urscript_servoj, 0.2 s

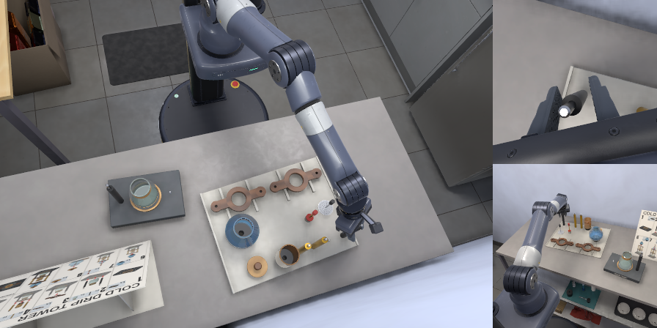R joints -13 78 26 13 51 153, 801 210 100, 39 27 -88, 57 -82 0, 36. Torso joints 545. Base. Camera 878 -243 1103, -33 19 -92, 28 95 9
servoj([-0.2255, 1.3604, 0.4452, 0.2263, 0.8842, 2.6620])
rq_move(171)
set_torso([0.545])
set_base([0.000, 0.000, 0.0000])

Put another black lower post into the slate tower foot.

servoj([-0.2269, 1.3604, 0.4453, 0.2248, 0.8849, 2.6637])
rq_move(255)
set_base([0.000, 0.000, 0.0001])
